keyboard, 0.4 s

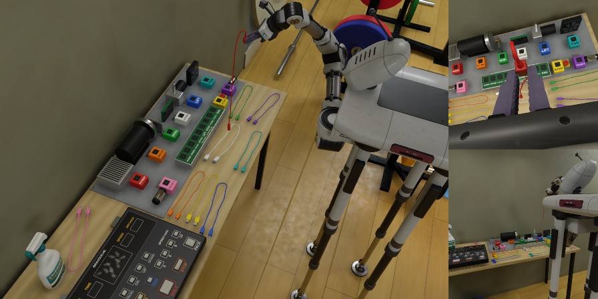R 142 1020 1486, -65 71 28, 39 0 92, 13. Base. Camera 2415, 3 75 66, 100 -4 0

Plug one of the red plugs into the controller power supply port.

> x13
